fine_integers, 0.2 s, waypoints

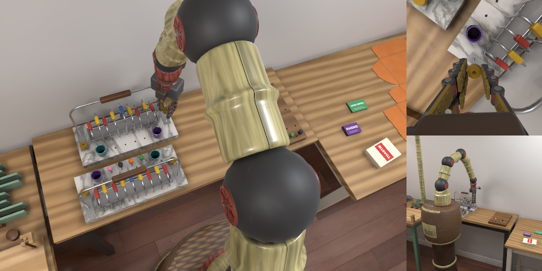R 629 13 102, 4 2 -100, 69 72 5, 24. Base. Camera 85 142 1005, 40 -22 -89, -30 -95 10
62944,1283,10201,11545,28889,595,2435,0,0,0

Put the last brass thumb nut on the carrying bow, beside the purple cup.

63206,816,6587,11377,28841,601,1859,17,-6,-1
